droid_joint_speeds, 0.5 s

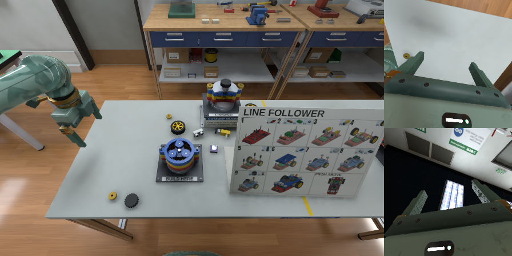R joints 53 81 -23 94 155 11 68, 580 -544 598, 90 -3 44, 26 84 -47, 110. L joints 73 58 -68 97 115 -113 -20, 490 342 150, 1 0 -100, 100 -6 1, 110. Torso joints 337. Base. Head 0 50. Camera 144 0 569, 64 0 -77, 0 -100 0

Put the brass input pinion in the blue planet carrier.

[0.86, -0.18, -0.98, -0.25, -0.08, -1.41, 0.15, 0.00, 0.01, 0.00, 0.00, 0.01, 0.01, -0.01, 0.01, 0.00, -0.004, 0.000, 0.000, 0.000, 0.00, 0.00]
